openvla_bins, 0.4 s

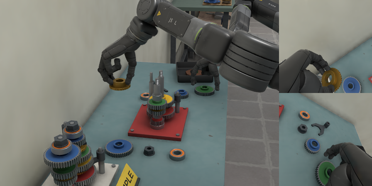R 252 -33 1414, 2 91 41, -79 -24 56, 84, tips 15 -3 125, 23 96 126, 7 97 125, -10 40 66, -21 39 60. L -55 -37 1015, 2 91 42, 97 8 -22, 30, tips 15 -24 124, 24 -69 126, 6 -68 125, -10 -43 56, -22 -42 51. Base. Camera 1435, -2 -91 -42

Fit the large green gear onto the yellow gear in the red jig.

128 149 140 128 128 128 225 128 128 128 128 128 128 128 128 128 128 128 128 128 128 128 128 128 128 128 128 128 39 128 128 128 128 128 128 128 128 128 128 128 128 128 128 128 128 128 128
